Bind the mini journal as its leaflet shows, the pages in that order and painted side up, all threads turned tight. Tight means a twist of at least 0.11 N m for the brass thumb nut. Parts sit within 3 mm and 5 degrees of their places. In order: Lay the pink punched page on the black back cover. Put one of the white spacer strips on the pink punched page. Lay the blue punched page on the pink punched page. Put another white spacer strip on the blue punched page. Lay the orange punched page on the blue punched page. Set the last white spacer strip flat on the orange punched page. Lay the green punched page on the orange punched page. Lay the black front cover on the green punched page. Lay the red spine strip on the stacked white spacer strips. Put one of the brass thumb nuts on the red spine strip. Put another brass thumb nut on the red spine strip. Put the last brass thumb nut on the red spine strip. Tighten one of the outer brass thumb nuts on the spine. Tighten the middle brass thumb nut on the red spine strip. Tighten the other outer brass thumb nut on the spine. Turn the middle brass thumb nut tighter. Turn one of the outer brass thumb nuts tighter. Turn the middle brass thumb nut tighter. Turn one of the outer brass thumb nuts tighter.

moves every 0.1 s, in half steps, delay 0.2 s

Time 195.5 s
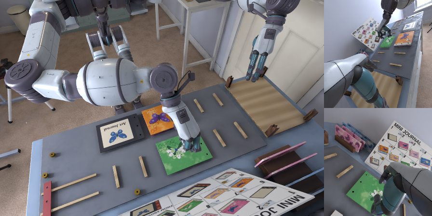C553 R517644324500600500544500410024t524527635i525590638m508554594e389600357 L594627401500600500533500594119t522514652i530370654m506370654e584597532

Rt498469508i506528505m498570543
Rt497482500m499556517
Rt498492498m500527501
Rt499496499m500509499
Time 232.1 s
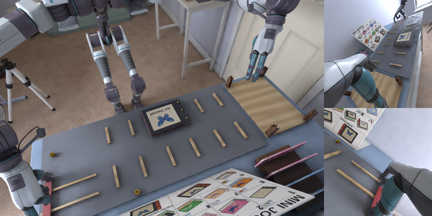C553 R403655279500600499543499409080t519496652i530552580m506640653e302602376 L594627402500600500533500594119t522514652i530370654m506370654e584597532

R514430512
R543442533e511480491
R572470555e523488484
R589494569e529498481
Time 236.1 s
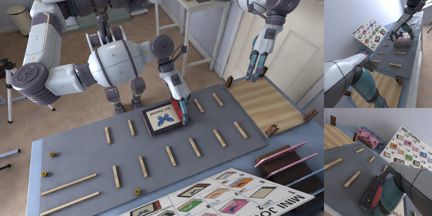C553 R514647366500600500543500410080t520496652i530552580m506640653e391605358 L594627401500600500533500594119t522514652i530370654m506370654e584597532

R509502504499498504500
R511500505
R513500506499498502500
R511502505499496502500
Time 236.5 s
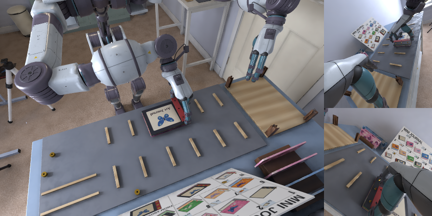C553 R516647367498600499544501410080t520495652i530552580m506640653e394604359 L594627401500600500533500594119t522514652i530370654m506370654e584597532

R511502502
R509502504499498502500
R507504504
R503506502499500502500
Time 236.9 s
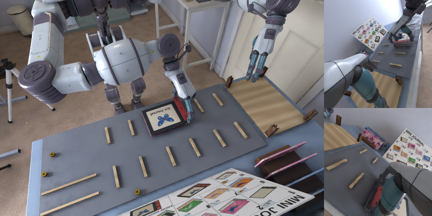C553 R518648368496600499546500411080t520495652i530552580m506640653e397604359 L594627401500600500533500594119t522514652i530370654m506370654e584597532

R500508500
R500508500
R500508500
R500508500e498496499
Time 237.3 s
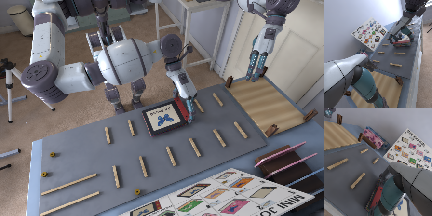C553 R519649368495600498546500411080t520495652i530552580m506640653e398604360 L594627401500600500533500594119t522514652i530370654m506370654e584597532

R500508500
R500508500
R500510500
hold
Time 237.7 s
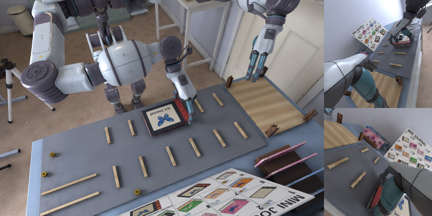C553 R519650368495600498546500411080t520495652i530552580m506640653e398604360 L594627401500600500533500594119t522514652i530370654m506370654e584597532

hold
hold
hold
R500504500
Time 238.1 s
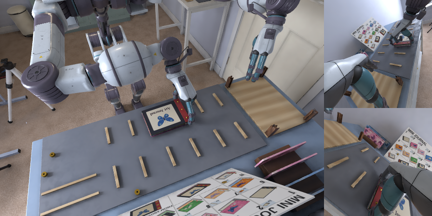C553 R519651368495600498546500411079t520496652i530552580m506640653e398605360 L594627401500600500533500594119t522514652i530370654m506370654e584597532

R500506500
hold
hold
hold
hold
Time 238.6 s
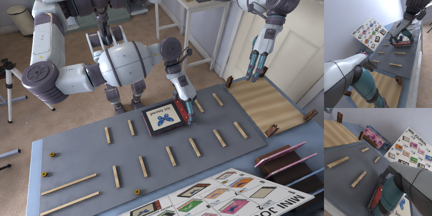C553 R519652368495600498546500411079t520496652i530552580m506640653e398605360 L594627401500600500533500594119t522514652i530370654m506370654e584597532

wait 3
Rt496496501m500512497
Rt497504503m500516495
Rt497505503m500519493
Rt499497499m500510496
Rt499491497m500499501
Rt500485495m500494503
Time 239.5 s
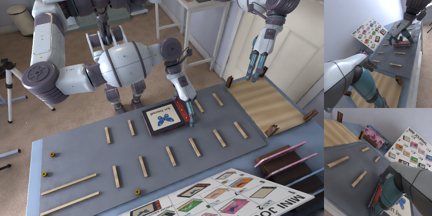C553 R519652368495600498546500411089t517495654i530552580m506656648e398605360 L594627401500600500533500594119t522514652i530370654m506370654e584597532

Rt500493498m500494503
Rt500502501
Rt499507502
Rt499507502
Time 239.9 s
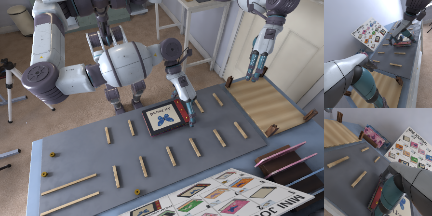C553 R519652368495600498546500411098t517483650i530552580m506652650e398605360 L594627401500600500533500594119t522514652i530370654m506370654e584597532

hold
hold
R500488500
R500476500
R500464500m500501500
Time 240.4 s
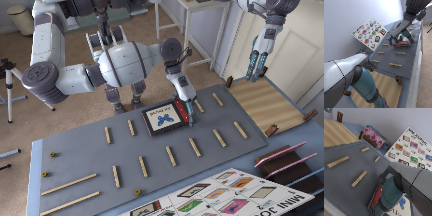C553 R519652368495600498546500411090t516491653i530552580m506651651e398605360 L594627401500600500533500594119t522514652i530370654m506370654e584597532

R500462500
R500464500
R500474500
R500486500
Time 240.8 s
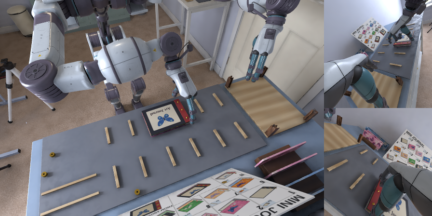C553 R519646368495600498546500411090t516491653i530552580m506652651e398602360 L594627401500600500533500594119t522514652i530370654m506370654e584597532

Re498492499
hold
hold
Ri500500501
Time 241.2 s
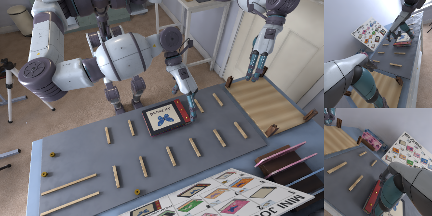C553 R519642368495600498546500411090t516491653i530552580m506652651e399600359 L594627401500600500533500594119t522514652i530370654m506370654e584597532

Ri500494515m500498500
Rt502498500i500501549m501493502
Rt504496499i502537571m502486503
Rt505496499i504576557m503482503
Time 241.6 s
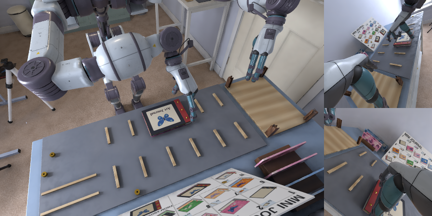C553 R519642368495600498546500411087t516491653i529547589m506651651e398600359 L594627401500600500533500594119t522514652i530370654m506370654e584597532

Ri505573525m502485502
Ri501545501
Rt501499500i500517496
hold
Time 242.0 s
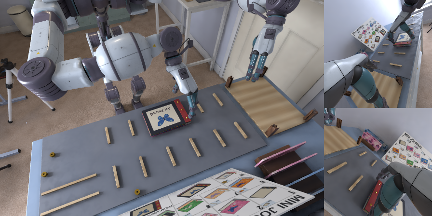C553 R519642368495600498546500411118t521487652i534620656m509632654e398600359 L594627401500600500533500594119t522514652i530370654m506370654e584597532

Ri500503499
hold
R498498499t500506501i501501499m500498500
R489490495t500510501i500495500m500495500
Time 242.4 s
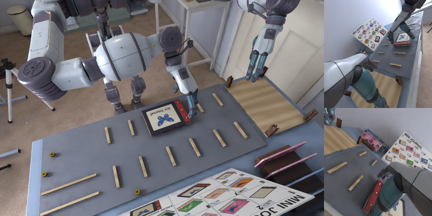C553 R519642368495600498546500411119t521486652i533626655m509630654e398600359 L594627401500600500533500594119t522514652i530370654m506370654e584597532

R473484489500502500500t500512501i500492500m500492500
R448486480500504500500t500511500i500494499m501490500
R428494471501504498500t500511500m501489500e428496486
R411498465501506498500t499511500i500495499m500489500e409498485
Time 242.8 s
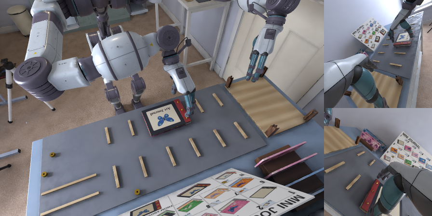C553 R515640367495600498545500411103t522497653i533619656m509624654e396599359 L594627401499600500533500594119t522514652i530370654m506370654e584597532

R403500462500508500500t500511500i500493499m500489500e402500488
R400500462502508501500t500511500i500490500m500489500e397502492
R400500462502508501500t500511500i500490500m500489500e397502496
R400500460500508500500t500510500i500489500m500489500e393500501
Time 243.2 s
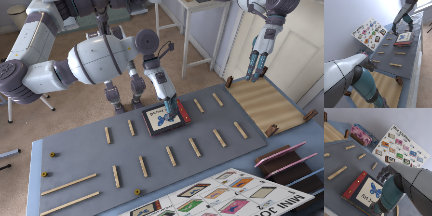C553 R496640359496600498541499409079t521511653i533611654m509610654e378599356 L594627401500600500533500594119t522514652i530370654m506370654e584597532

R400500460500508500500t500509500i500489500m500489500e395500507
R398500461503506499500t500508500i500489500m500489500e396500512
R398500461503506499500t500508500i500489500m500489500e395500517
R400500460500508500500t500508500i500489500m500489500e397498521
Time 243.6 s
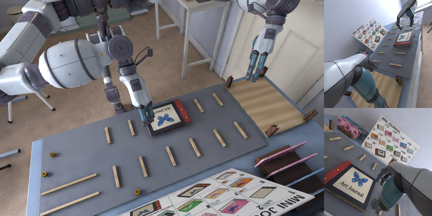C553 R475640351497600498536499407053t521523653i533598655m509596654e356600356 L594626401500600500533500594119t522514652i530370654m506370654e584597532

R401500461500508500500t500509500i500489500m500494500e401496526
R400500462502508501500t500502500i500495500m500495500e401494530
R398500461502508501500t500503500i500495500m500496500e400492535
R400500460500508500500t500502499i500498499m500498499e404496540
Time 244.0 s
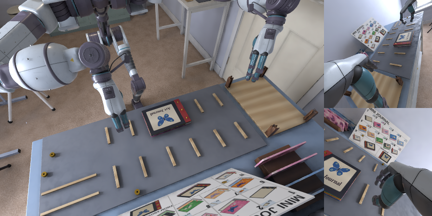C553 R454640343498600499532500405031t521532653i533584655m509585654e334599361 L594627401500600500533500594119t522514652i530370654m506370654e584597532

R400500462501508498500t501514497i500492498m500494498e406494543
R400500462501508498500t500501500i500499500m500499500e409492547
R398500461500506500500t500504499i500498500m500498500e414490551
R400500460500506500500t501512497i499494499m499493498e417490553
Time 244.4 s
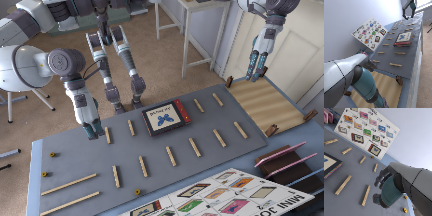C553 R433640335499600500526500403019t522539652i533578653m509579653e314598369 L594627401500600500533500594119t522514652i530370654m506370654e584597532

R400500460500508500500t500497501i500502501m500501501e424488553
R398500461501508498500
R400500462501508498500i501505501
R402506464500508500500
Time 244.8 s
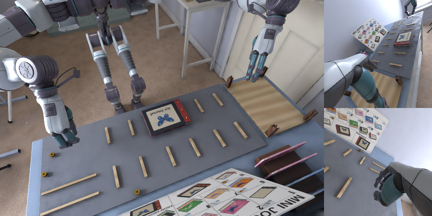C553 R412640327499600500521500402014t522542652i533577654m509577653e296596380 L594627401500600500533500594119t522514652i530370654m506370654e584597532

R412514466500506500500
R439534476500504500500
R470550487
R491548496e493500507
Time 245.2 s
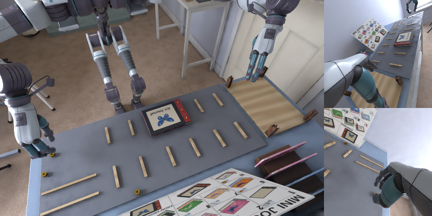C553 R392642319500600500516500401024t522535653i534580654m509580655e283595391 L594626401500600500533500594119t522514652i530370654m506370654e584597532

R498534499e499498502
R502516501e500500500
R502508501e500504500
R500502500
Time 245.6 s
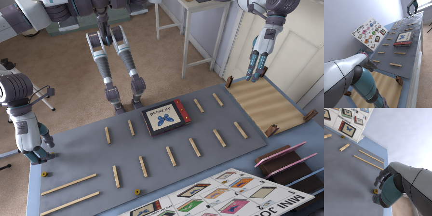C553 R390650318499600500516500401024t522535653i534580654m509580655e280595394 L594627401500600500533500594119t522514652i530370654m506370654e584597532

hold
hold
hold
hold
R498504496
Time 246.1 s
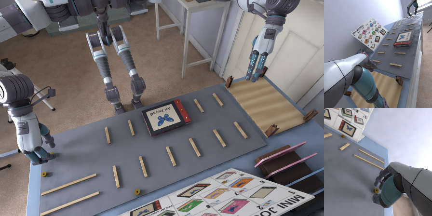C553 R390651318500600500516500401024t522535653i534580654m509580655e280596394 L594627401500600500533500594119t522514652i530370654m506370654e584597532

R494510494
R496514495
R499514497
R500514500
R500512500
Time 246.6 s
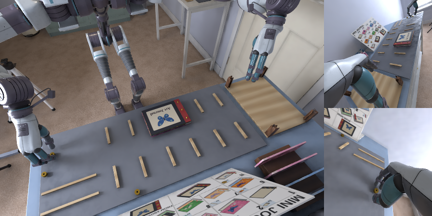C553 R389652317499600500516500401024t522535653i534580654m509580655e280596394 L594627401500600500533500594119t522514652i530370654m506370654e584597532

hold
hold
hold
R500504500t500504500i500497500m500496500
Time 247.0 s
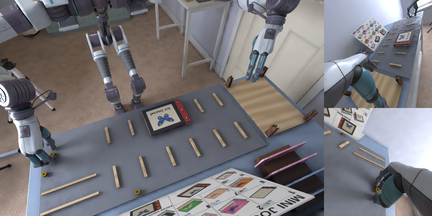C553 R389654317500600500516500401024t521535653i534580654m509580655e280597394 L594627401500600500533500594119t522514652i530370654m506370654e584597532

Rt500505500i500496500m500495500
Rt500506500i500495500m500494500
Rt500506500i500495500m500494500
Rt500507500i500495500m500494500
Rt500508499i500495500m500494499
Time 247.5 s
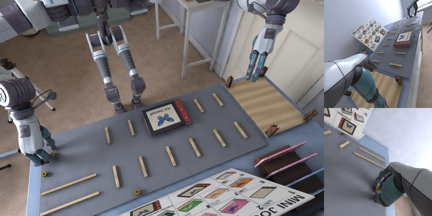C553 R389654318500600500516500401018t521537654i534576655m509575655e280597394 L594626402500600500533500594119t522514652i530370654m506370654e584597532

Rt500509499i500495500m500494500
Rt500509499i500495500m500495500
R499504497t501506498i500499499m500500499
Rt501509497i499498499m500499498
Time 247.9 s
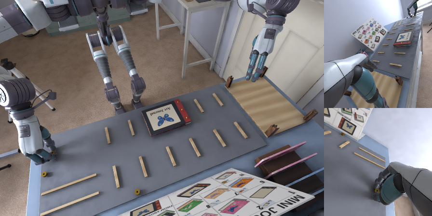C553 R389654318500600501516501401009t521540654i534571655m509568655e280597394 L594627402500600500533500594119t522514652i530370654m506370654e584597532

Rt501510497m499498498
Ri499497499
R500504500i499496499m500496499
hold
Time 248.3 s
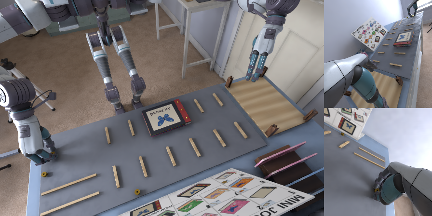C553 R389654317500600500516500401007t521542654i534571655m509569654e280597394 L594627401500600500533500594119t522514652i530370654m506370654e584597532

hold
hold
hold
hold
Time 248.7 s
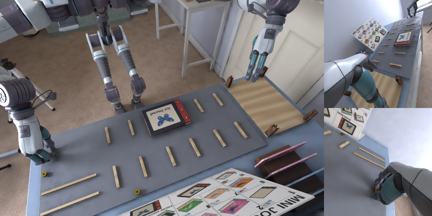C553 R389654317500600500516500401007t521542654i534571655m509569655e280597394 L594627401500600500533500594119t522514652i530370654m506370654e584597532

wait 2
R498490499
R500472500
R504446501
R514430504500498500500
R546440511500492500500
R582464518500484500500
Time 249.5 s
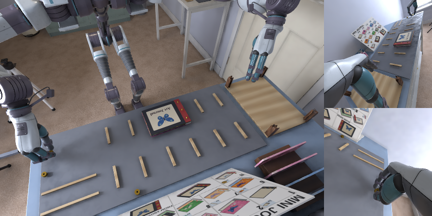C553 R390649317500600500516500401007t521543654i534571655m509569655e280596394 L594627401500600500533500594119t522514652i530370654m506370654e584597532

R604488524500480500500e558502445
R608498526500480500500
R609498527500480500500
R608500529500478500500
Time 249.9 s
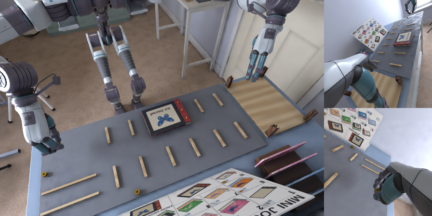C553 R404640321500600500525500403007t521543654i534571655m509569655e288595386 L594627401500600500533500594119t522514652i530370654m506370654e584597532

R608500526501478498500e571510451
R608500526501480498500e574508453
R608500526498480499500e579504454
R609502527498478499500
